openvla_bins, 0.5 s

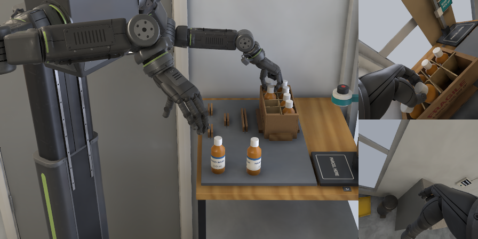R 13 1 1164, 3 87 50, 82 26 -51, 81, tips 13 -10 103, 18 89 104, 3 90 105, -11 90 102, -24 88 86. L 330 -114 2014, 4 88 48, -99 -4 15, 17, tips 13 -25 104, 20 -56 105, 5 -54 104, -8 -36 47, -18 -35 43. Base. Camera 1044, -3 -87 -49

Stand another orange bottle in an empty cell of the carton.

128 128 128 128 128 128 255 128 128 128 128 128 128 128 128 128 128 128 128 128 128 128 128 131 130 128 128 128 72 126 142 132 130 117 131 128 121 130 128 128 128 128 128 128 128 128 128
